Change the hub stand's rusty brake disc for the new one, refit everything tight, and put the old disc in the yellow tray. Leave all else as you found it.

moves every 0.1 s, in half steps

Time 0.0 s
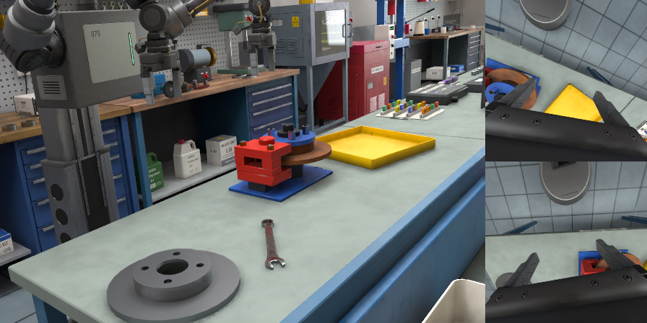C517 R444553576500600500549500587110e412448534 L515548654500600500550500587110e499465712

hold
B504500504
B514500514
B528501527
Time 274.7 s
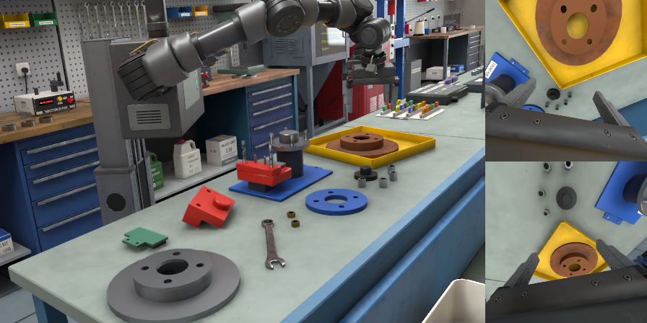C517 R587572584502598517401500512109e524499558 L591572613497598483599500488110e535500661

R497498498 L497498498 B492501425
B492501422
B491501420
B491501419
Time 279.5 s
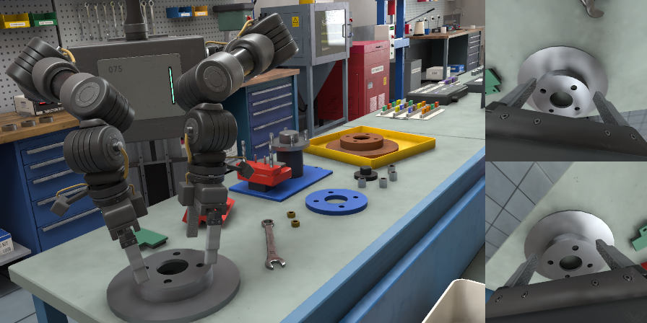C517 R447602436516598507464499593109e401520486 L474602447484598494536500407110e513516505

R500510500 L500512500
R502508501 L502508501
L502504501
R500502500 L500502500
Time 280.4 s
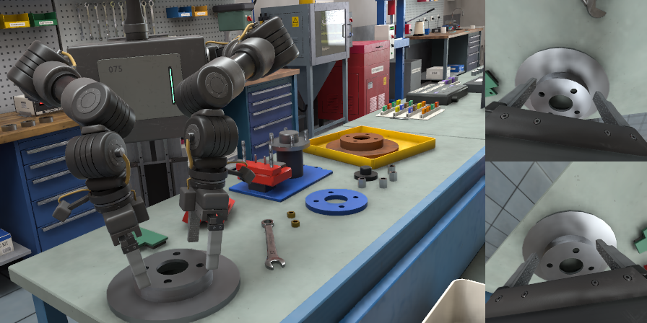C517 R448605436516598507464500593109e401521486 L475604447484598494536500407110e513518505

R502520501500498500500 L502520501
R503526500 L502528501
R502530501 L502530501e497512498
R500528500 L500528500
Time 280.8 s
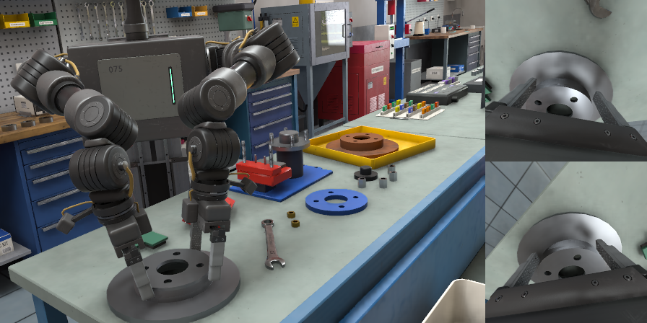C517 R448610436516598507463499593109e402525486 L475610447484598494536500407110e513521504

R498520499 L497520500
R499514502 L499514502
R503508502 L497506500
R506502502 L494502498
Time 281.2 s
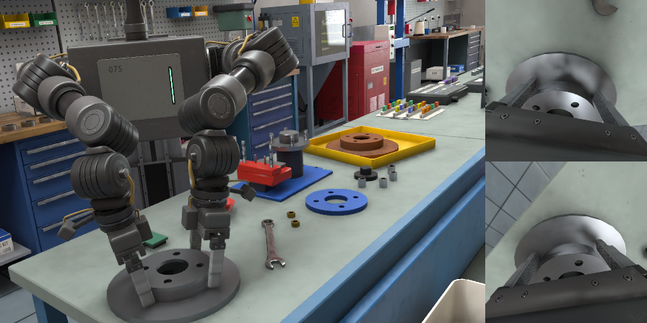C517 R448613436516598507463500593109e402528486 L474613447484598494536500407110e513523504

R512500504 L488500496
R515500507 L487500495
R517500508 L482498494
R521500512 L477498490
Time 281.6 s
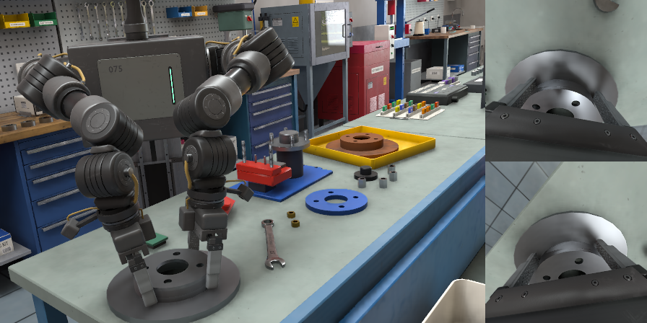C517 R449613436515599506463500593110e404528487 L474613447486599495536500407110e510523503

R526500513 L473498489
R529500512 L471498488
R529496512 L470494489
R529492512 L470490489
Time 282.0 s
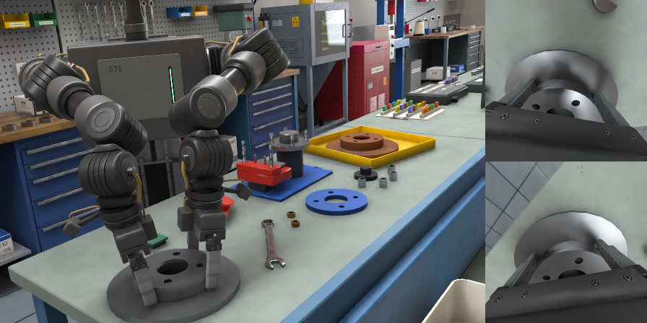C517 R449613437513599505464500593110e406528488 L474613447488599496536501407110e508523503

R529486512 L470484489
R527480514 L470478489
R529476515 L469474491
R528472519 L469470494
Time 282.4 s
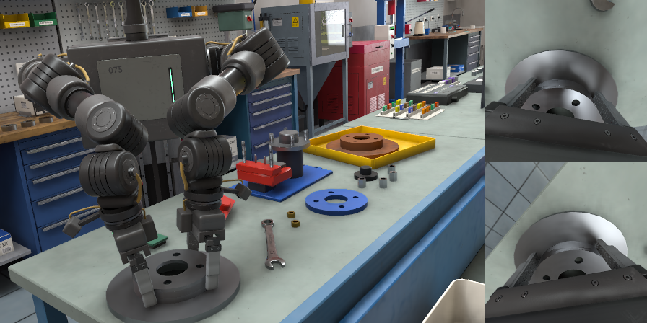C517 R449613436512599505464499593110e406527488 L474613445488599497536501407110e507522503

R528472519
hold
hold
hold
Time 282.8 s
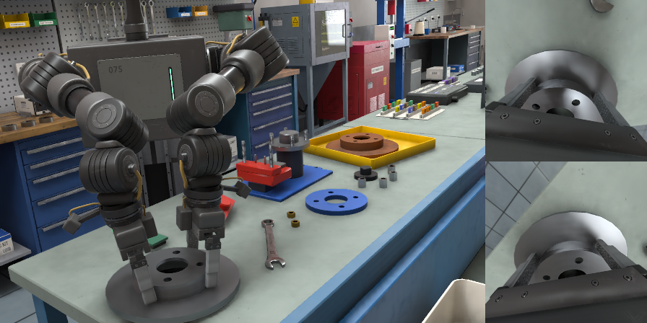C517 R449612436512599505464499593110e406527488 L474612446488599497536501407110e507522503

R528474519 L469470494
R528462519 L469458494
R528444519 L469438494
R528432519 L471426495
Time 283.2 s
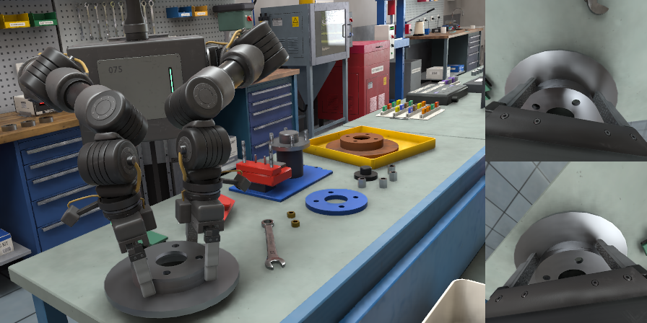C517 R449606436511599505464499593110e406524488 L474607446489599497536501407110e507519503

R528430519 L471426495
R528440519 L471436495
R530456521 L471452495
R529468525501500488500 L473462499
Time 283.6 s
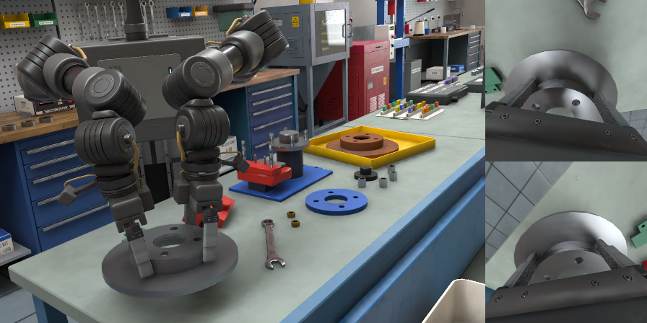C517 R449599436511599505464499593110e406518489 L474600446488599497536501407110e507514504

R533470539503504490500 L477464513493504512500
R537462554504506488500 L482458524493508512500
R539454566501508488500 L486452537494510511500
R542448573501510488500e458454495 L487448543494512511500e551464522
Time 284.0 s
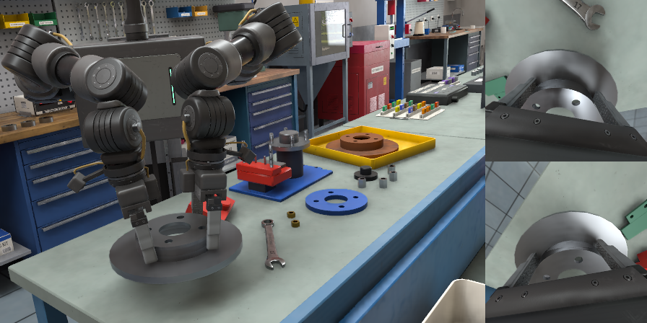C517 R452596444512599504471500596110e400513487 L477596453488599497530501405110e514510506

R542448573501512488500 L488448544494514511500e553462526
R543450572503512487500 L488450544496514512500
R541450570503510487500 L488450544496514512500
R543450569501510488500 L487450546496514512500
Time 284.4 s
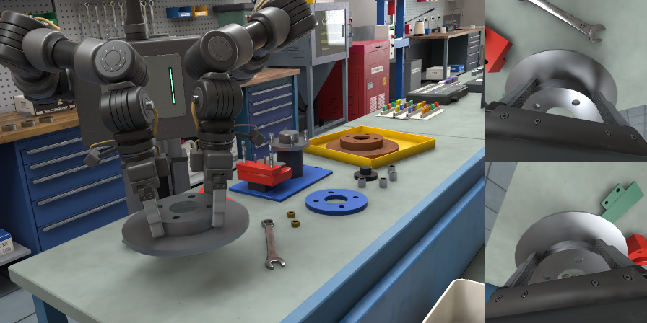C517 R455590457512599503481500598110e394506487 L480590462488599499520501402110e524504511

R541450570501512488500 L489450547496514512500
R544450570501512488500 L489450550496514512500
R543448569501512488500 L487452549496514512500
R542450566500512487500 L487452549496516512500
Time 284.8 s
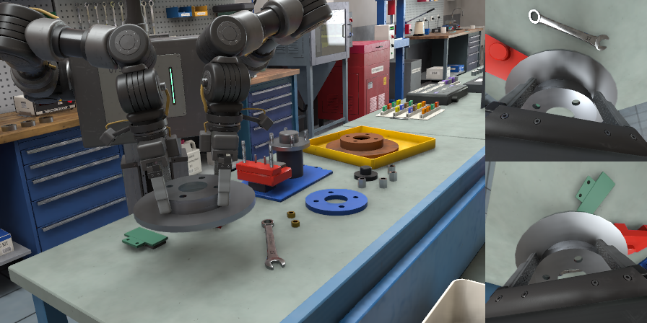C517 R458584470511599501491500600110e392502488 L484584472488599500510501401110e532499517

R542450566501512486500 L487452549496516512500
R541450565501512486500e497476508 L487452549499516512500
R542448566500512487500 L488452551499516512500
R542448566498512486500 L489452553499516512500
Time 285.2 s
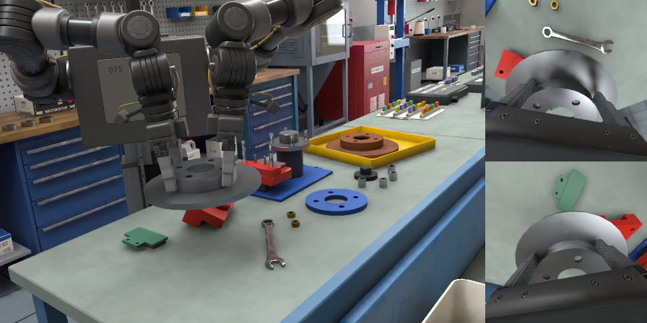C517 R462578482512599500501499600110e393498489 L488578482487599501500501400110e540495523

R542450563498512486500 L489454553499516512500e534476537
R542452563498512486500 L488454551499516512500
R540452562497512488500e510462523 L487456553499516512500
R542450560497514488500e512454527 L488456554499518512500
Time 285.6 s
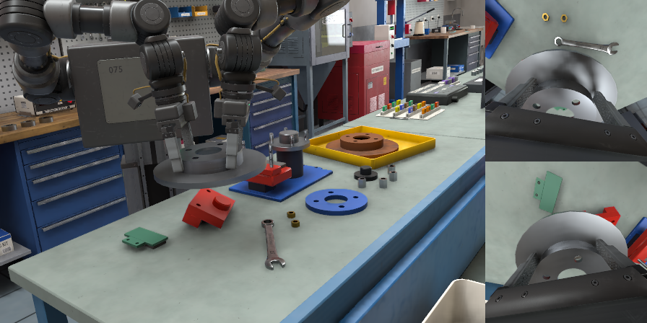C517 R465573495512599499511500599110e396493493 L491572492487599502490501400110e546490530

R540452559497512488500e513466523 L489456553499518512500
R539454554498512486500e509476517 L487458549501516511500
R533462539498508486500e506484512 L483464538501512511500
R528468522495504486500 L477472526501508511500
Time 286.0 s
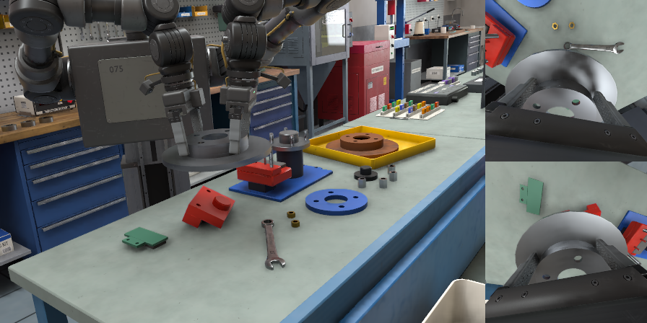C517 R469568505511599498519499598110e400488497 L494568500487599503482501402110e550487536

R524474508495502486500 L473478515
hold
hold
hold
hold
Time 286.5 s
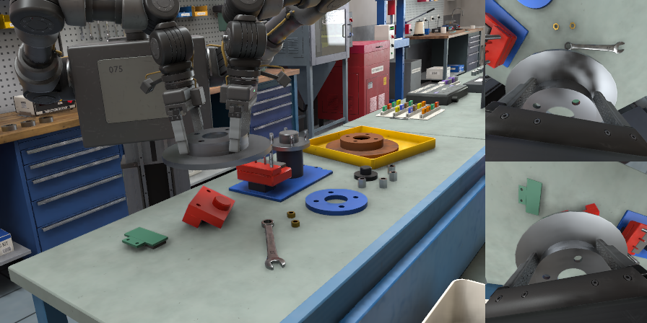C517 R469568505511599498519500598110e400488498 L494567500487599503482501402110e551487537

B498500498
B496500497
B494500496
B493500495
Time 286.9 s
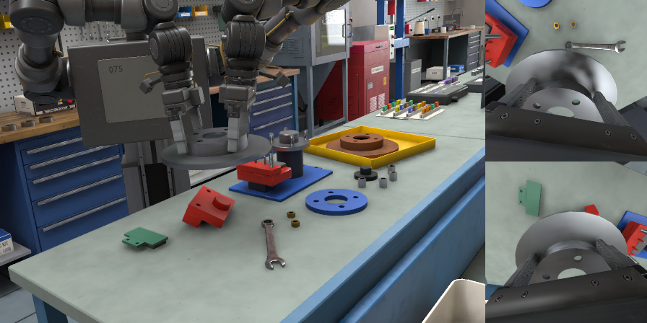C517 R468568506511599498520499598110e399488499 L493567501487599503481501402110e550487538

B492500494
B491500494
B490500494
B490500493
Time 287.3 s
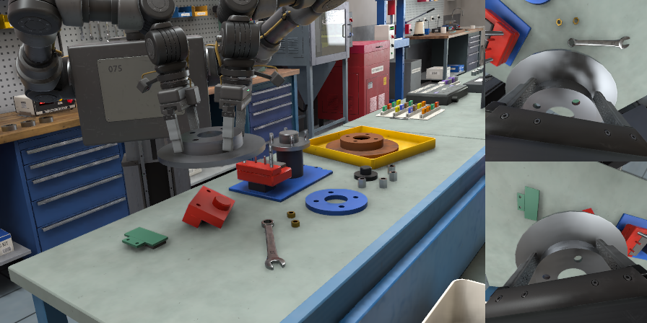C517 R465568509511599498522499598110e397488504 L491567504487599503480501402110e548487539

B489500493
B490500493
B490500494
B491500494
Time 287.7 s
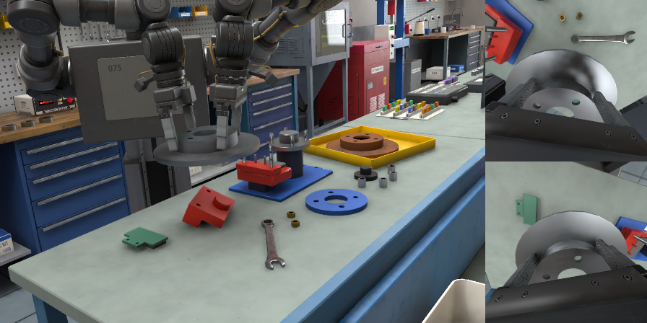C517 R463568513511599498524500597110e394488509 L488567507488599504477501403110e546487541

L474484507501504511500 B492500495
B493500495
B495500496
B496500497
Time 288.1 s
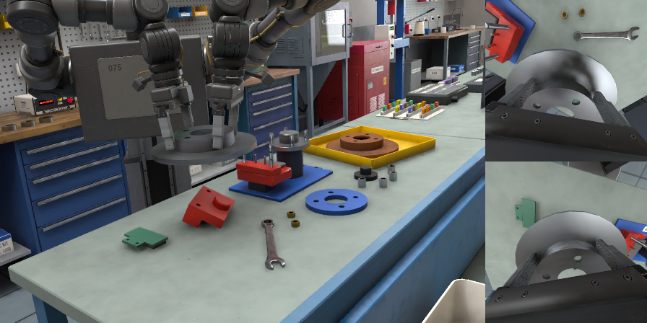C517 R461568516511599497525500597110e392488512 L486567509488599504476501403110e545487543

hold
hold
B499500499
B496500498
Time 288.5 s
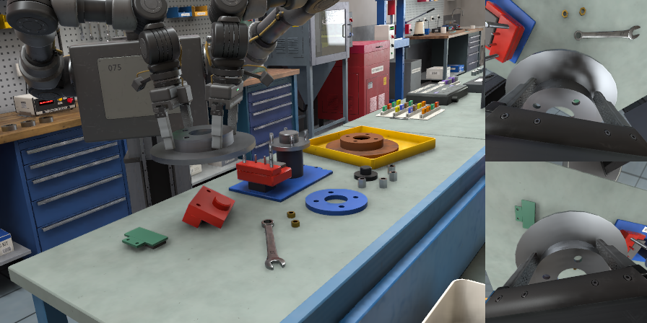C517 R461568516511599498526499597110e392488513 L486567510487599504476501403110e545487543

B494500496
B493500495
B492500494
B491500494
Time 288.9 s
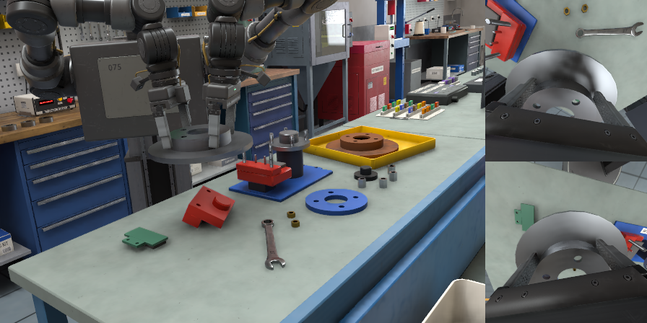C517 R459568519511599497527500596110e390488516 L484567512488599504474501403110e543487544

B490500493
B490500493
B491500494
L473482512 B492500495
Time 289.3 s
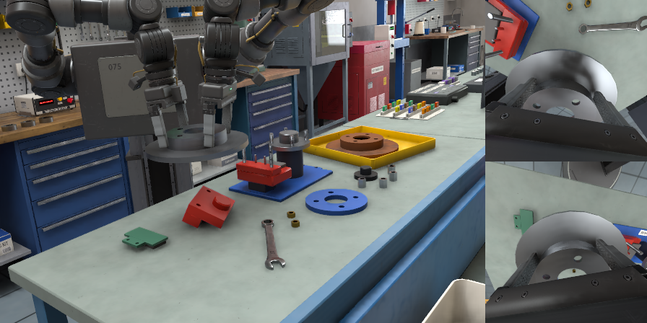C517 R457568522511599497529500596110e388488521 L482567515488599504472501404110e541487546

B493500495
R522480497 B495500496
hold
hold
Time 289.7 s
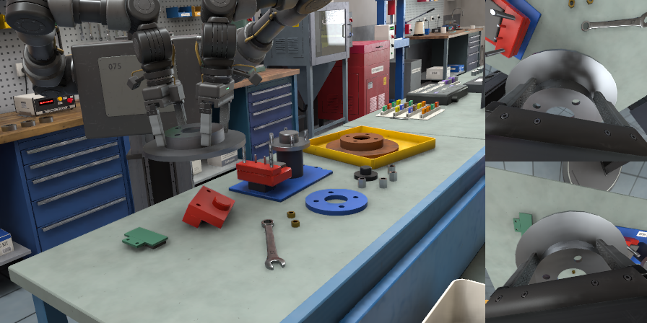C517 R455568524511599497530500595110e386488524 L480567516488599504471501404110e540487547

B500500501
B500500503
B500500504
B500500505
